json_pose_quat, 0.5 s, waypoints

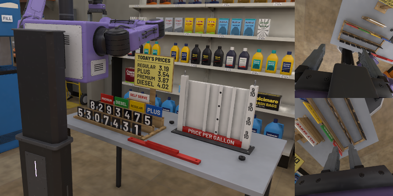R 420 39 353, -1 -1 -100, -87 49 0, 26. L 530 180 564, 0 0 -100, 0 -100 0, 94. Base. Camera -872 -810 558, 88 39 -26, 42 -91 4
{"right": {"position": [0.420, 0.039, 0.353], "rotation": [0.004, 0.503, -0.864, 0.001], "gripper": 0.026}, "left": {"position": [0.530, 0.180, 0.564], "rotation": [0.000, -1.000, 0.000, 0.000], "gripper": 0.094}, "base": [0.000, 0.000, 0.000]}

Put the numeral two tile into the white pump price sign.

{"right": {"position": [0.428, 0.085, 0.167], "rotation": [0.000, 0.626, -0.780, -0.001]}}
